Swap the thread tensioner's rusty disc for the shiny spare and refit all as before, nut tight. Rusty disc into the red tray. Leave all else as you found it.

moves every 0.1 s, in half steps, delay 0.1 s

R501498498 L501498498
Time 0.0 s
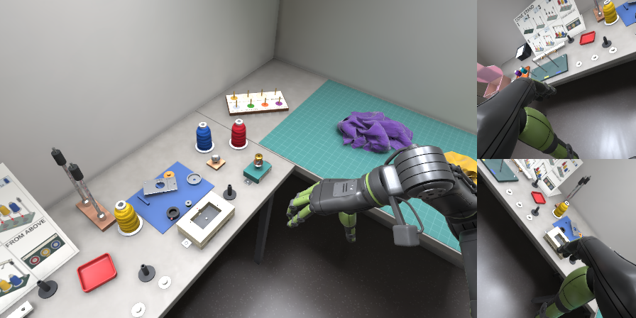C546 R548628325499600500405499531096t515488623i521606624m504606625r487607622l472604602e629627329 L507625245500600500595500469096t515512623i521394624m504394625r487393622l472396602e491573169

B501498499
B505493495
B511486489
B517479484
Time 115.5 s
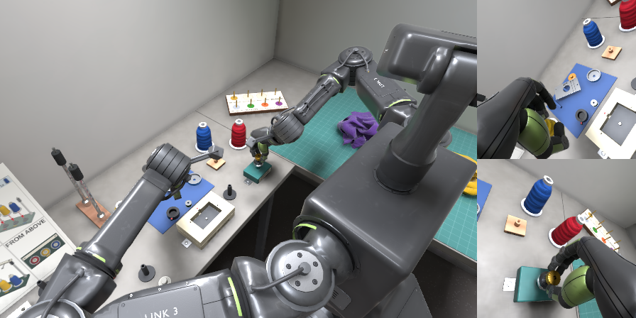C546 R525673419500600500456500590021t512527624i524563625m506563625r490543556l478542551e593606444 L467646365500600500545500411012t517472606i517434607m507457574r490460566l478460559e451603269

Rt503489500r500499504l501498503
Rt502494500r500498507l501498505
Rt502499500l500499503
Rr500500504
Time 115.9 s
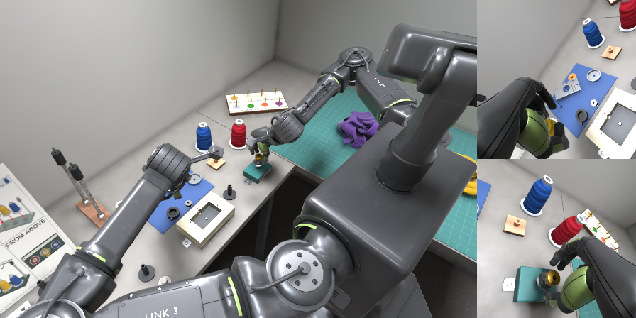C546 R525672419500600500456500590041t514518624i524574625m506574625r490541561l479540555e593606444 L467646364500600500545500411012t517472606i517434607m507457574r490460566l478460559e451603269

Rr500500502l500500502
Rr500500502
hold
R502488501r500500502l500500502
R502472501r500499501
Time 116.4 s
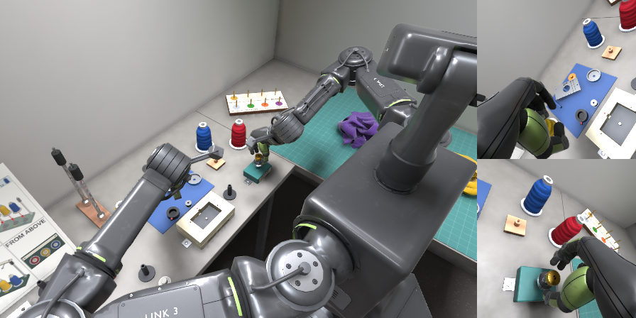C546 R525673419500600500456500590041t515519624i524574625m507575625r490541565l478539558e593606444 L467646364500600500545500411012t517472606i517434607m507457574r490460566l478460559e451603269

R506450502e511468499
R513432506l501500501e525456501
R533428517500496500500e554458500
R556436532500490500500
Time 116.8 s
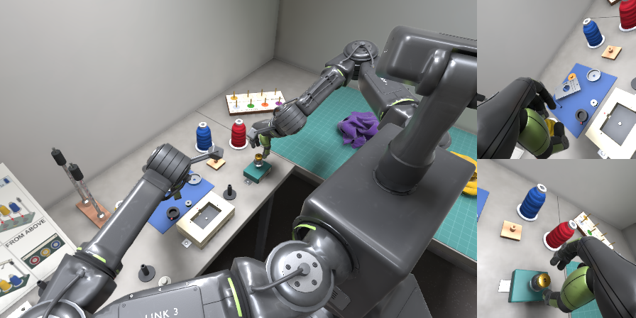C546 R526661420499600500455499590041t515519624i524574625m507575625r490540566l479539559e599598445 L467646364500600500545500411012t517472606i517434607m507457574r490460566l478460559e451603269

R574452541499486498500
R581464545499484498500
R581470545500486500500
R574474541500488500500
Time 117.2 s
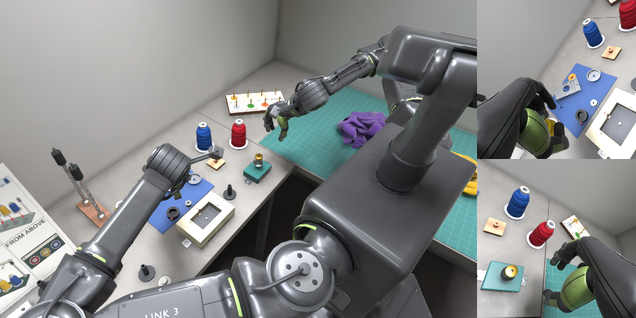C546 R542652429500600500447500585041t515519624i524574625m507575625r490540566l479539560e627598443 L467646365500600500545500411012t517472606i517434607m507457574r490460566l478460559e451603269

R559478533500490500500
R541484524500492500500
R523490513
R509496505501498498500
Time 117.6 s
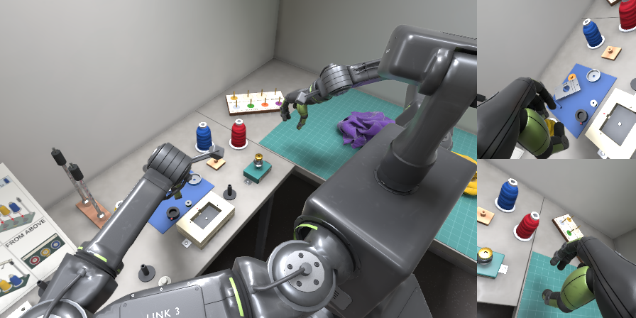C546 R553648435500600500441500581041t515519624i524574625m506575625r490540566l479539560e641600438 L467646365500600500545500411012t517472606i517434607m507457574r490460566l478460559e451603269

hold
hold
R501498498
hold
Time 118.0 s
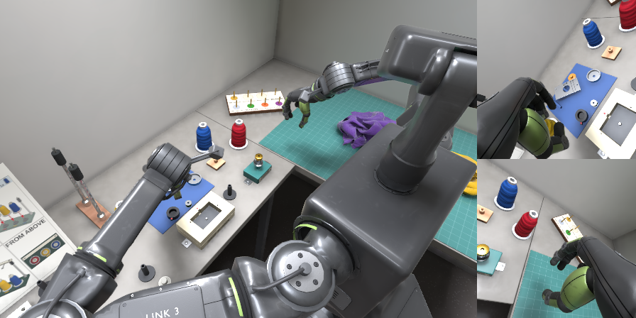C546 R554648436501600500440500580041t515519624i524574625m506575625r490540566l479539560e642601437 L467646365500600500545500411012t517472606i517434607m507457574r490460566l478460559e451603269

hold
hold
hold
hold
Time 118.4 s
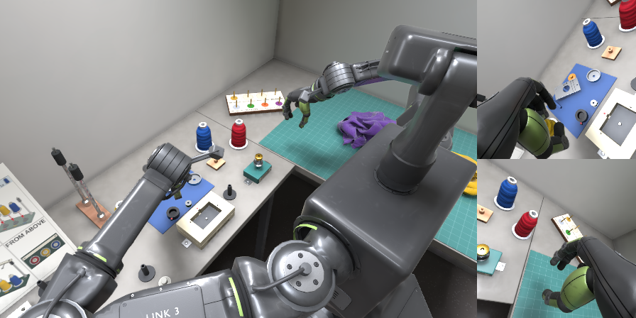C546 R554648436501600500441500580041t515519624i524574625m506575625r490540566l479539560e642601437 L467646365500600500545500411012t517472606i517434607m507457574r490460566l478460559e451603269

hold
hold
hold
hold
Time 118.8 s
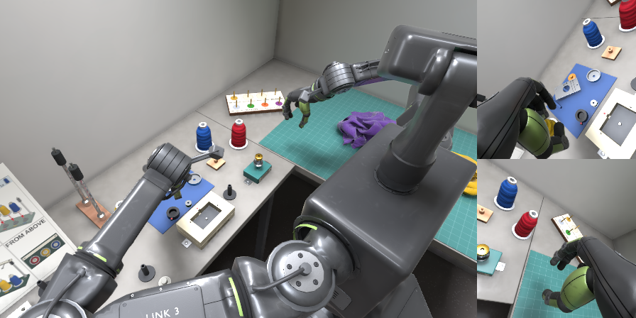C546 R554648436501600500441500580041t515519624i524574625m506575625r490540566l479539560e642601437 L467646365500600500545500411012t517472606i517434607m507457574r490460566l478460559e451603269

done
